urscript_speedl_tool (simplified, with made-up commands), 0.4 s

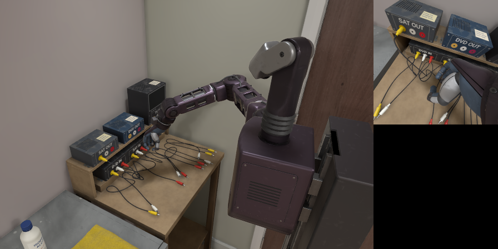R -126 661 884, 1 89 -46, -73 32 60, 10, tips 14 23 90, 14 56 91, 5 36 62, -8 34 56, -18 33 50. Base. Camera 1619, 1 51 86, 100 -3 0

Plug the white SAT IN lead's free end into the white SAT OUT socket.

speedl(in_tool([-0.194, -0.036, 0.076, 0.17, -0.32, -1.41]), a=5)
rq_move(222)
set_thumb([0.000, 0.000, 0.000])
set_index([0.000, 0.000, 0.000])
set_middle([0.000, 0.000, 0.000])
set_ring([0.000, 0.000, 0.000])
set_little([0.000, 0.000, 0.000])
set_base([0.000, 0.000, 0.000])
